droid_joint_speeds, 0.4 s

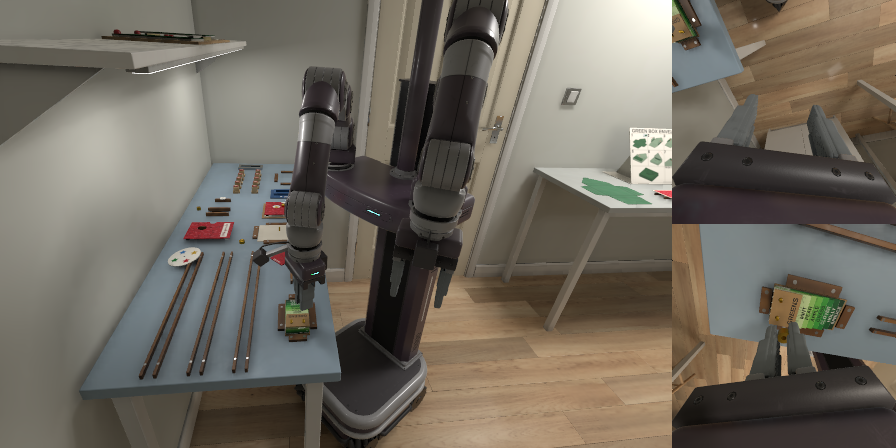R joints -41 48 14 77 0 41 -127, 417 126 83, -1 -1 -100, -21 -98 1, 14. L joints 29 3 28 107 0 42 0, 349 349 220, 1 0 -100, -49 87 0, 62. Torso joints 720. Base. Camera 765 575 586, -61 -64 -48, -74 67 6

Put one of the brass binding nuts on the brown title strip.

[-0.01, 0.01, 0.04, 0.01, 0.01, -0.06, -1.18, 0.92, 0.00, 0.00, 0.00, 0.00, 0.00, 0.00, 0.00, 0.34, 0.000, 0.000, 0.000, 0.000]
